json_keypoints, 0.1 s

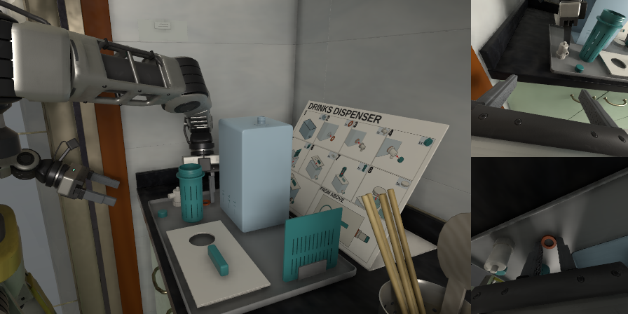R 468 22 848, -11 -25 -96, 91 -41 0, 26. L 263 151 880, 83 -32 -45, -36 -93 0, 110. Base. Camera 59 -656 1205, 58 76 -29, 80 -60 -1
{"right": {"points": [481.9, 52.1, 963.6, 447.5, 31.3, 848.3, 489.0, 12.6, 848.3]}, "left": {"points": [162.7, 190.0, 934.0, 239.1, 90.8, 879.8, 285.9, 212.1, 879.6]}, "base": [0.0, 0.0, 0.000]}

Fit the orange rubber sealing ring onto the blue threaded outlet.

{"right": {"points": [482.3, 51.4, 961.6, 448.3, 30.4, 846.3, 489.2, 12.0, 846.3]}, "left": {"points": [163.1, 190.0, 934.1, 239.4, 90.8, 879.8, 286.3, 212.0, 879.6]}, "base": [-0.2, 0.0, 0.000]}
